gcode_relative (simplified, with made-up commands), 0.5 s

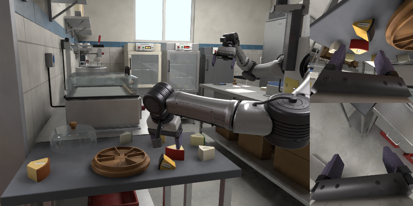R 375 -273 1206, 20 54 -82, 98 -17 12, 94. L 534 402 975, -6 -44 -90, 99 -14 0, 70. Base. Camera 376 1124 1249, 27 -94 -20, -96 -27 1

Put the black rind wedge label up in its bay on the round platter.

T2 G91 G1 X1.2 Y1.7 Z-20.4 A-6.2 B0.6 C19.7 S69.5
